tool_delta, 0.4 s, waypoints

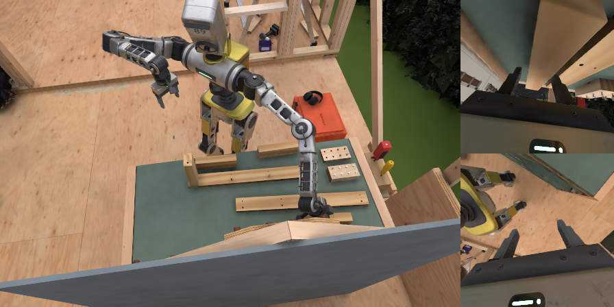R -317 1014 913, 0 100 0, -68 0 -74, 78. L 382 1238 425, 62 79 2, -3 0 100, 62. Base. Camera 1317, -3 85 52, 100 4 0

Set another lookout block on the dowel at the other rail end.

R500500500 L511500512500500500500 B500500500
